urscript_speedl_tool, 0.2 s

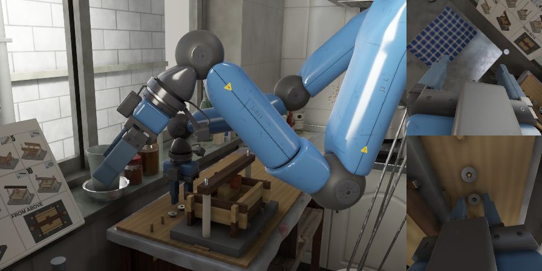R -61 455 1018, 1 100 0, -88 0 47, 34. L -148 191 569, -64 76 -7, -11 0 99, 94. Base. Camera 496, 0 24 97, 100 -1 0

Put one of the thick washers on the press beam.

speedl(in_tool([-0.001, 0.003, 0.033, -0.01, 0.01, 0.02]), a=5) # right
rq_move(162) # right
speedl(in_tool([0.000, 0.000, 0.000, 0.00, 0.00, 0.00]), a=5) # left
rq_move(0) # left
set_base([0.000, 0.000, 0.00])
